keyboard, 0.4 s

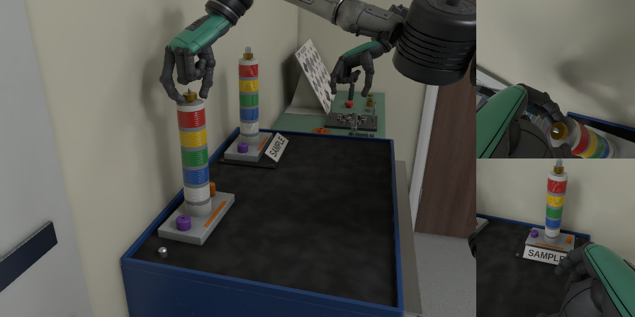R 271 290 1041, -20 87 -45, -91 0 41, 39, tips 15 9 125, 15 84 126, 6 44 74, -10 40 66, -21 39 59. L -89 200 730, -1 100 -1, 88 2 48, 31, tips 15 -24 124, 23 -70 125, 6 -70 125, -10 -40 66, -21 -39 59. Base. Camera 461, -1 41 91, 100 3 0

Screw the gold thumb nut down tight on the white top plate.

L> r1 w1 x8 thumb 0 -4 0 index 0 4 0 middle 0 5 0
